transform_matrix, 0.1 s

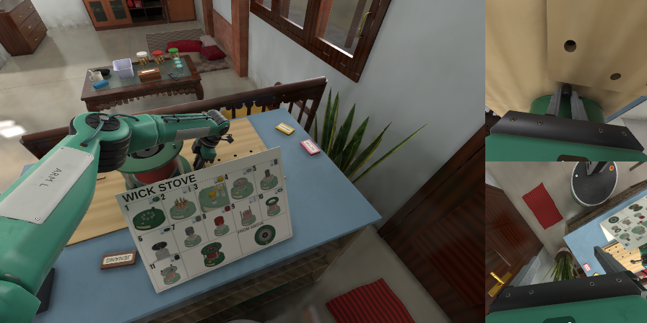R 390 -427 543, 0 0 -100, 0 100 0, 110. L 706 177 34, -15 43 -89, -94 -34 -1, 20. Base. Head 0 47. Camera 135 -2 678, 68 0 -73, 0 -100 0
right matrix: -1.000 0.000 -0.002 0.390 0.000 1.000 0.002 -0.427 0.002 0.002 -1.000 0.543; gripper: 0.110
left matrix: 0.308 -0.940 -0.146 0.706 -0.834 -0.341 0.434 0.177 -0.458 -0.012 -0.889 0.034; gripper: 0.020
base: 0.000 0.000 0.000
head: 0.000 0.819

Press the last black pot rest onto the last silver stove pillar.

right matrix: -1.000 0.000 -0.002 0.390 0.000 1.000 0.000 -0.427 0.002 0.000 -1.000 0.543
left matrix: 0.307 -0.940 -0.145 0.707 -0.835 -0.340 0.432 0.177 -0.456 -0.011 -0.890 0.050; gripper: 0.000
head: -0.002 0.818
